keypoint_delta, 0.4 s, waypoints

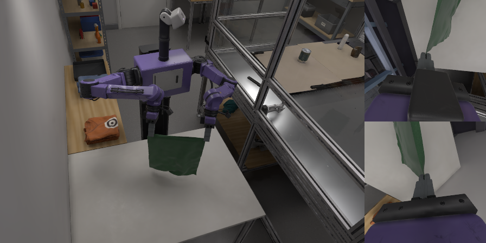R -85 991 902, -5 89 -45, -9 -45 -89, 2. L 196 972 871, -5 89 -44, 10 45 89, 2. Base. Camera 1329, 5 70 71, 100 -7 0

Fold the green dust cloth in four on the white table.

R499487497499493488500496497 L500487498500493487501496495 B500500500
